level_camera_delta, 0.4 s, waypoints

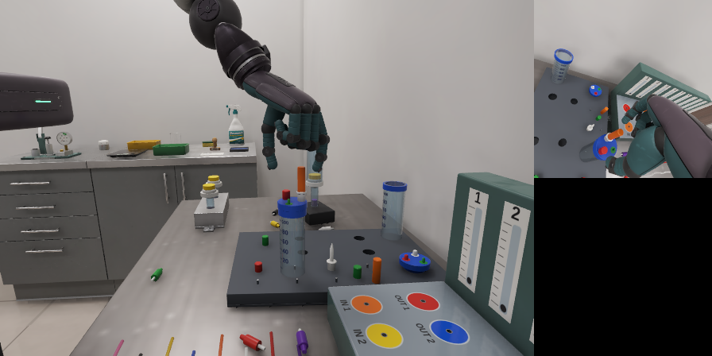R 39 87 466, 1 100 1, 91 0 -41, 37, tips 15 11 125, 15 82 125, 7 44 74, -10 40 66, -21 39 59. Base. Camera 290, -1 23 97, 100 3 0

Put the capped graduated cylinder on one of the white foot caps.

R496514495499538500501t500500500i500500500m500500500r500500500l500500500 B500500500
